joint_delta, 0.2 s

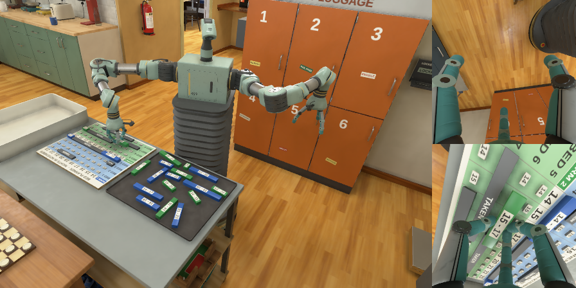R joints 94 83 -112 126 -127 89 -142, 327 -409 57, 0 0 -100, 94 -34 0, 16, tips 0 -24 147, 6 10 141, -6 10 142. L joints 98 22 72 114 32 125 88, 182 581 256, 0 0 -100, 0 -100 0, 142, tips 0 82 147, 71 -41 147, -71 -41 147. Torso joints 354. Base. Camera 1433 315 904, -82 -13 -56, -20 98 6

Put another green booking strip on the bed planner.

R484487495485506484510485t500524488i490486490m511485489 B500500500
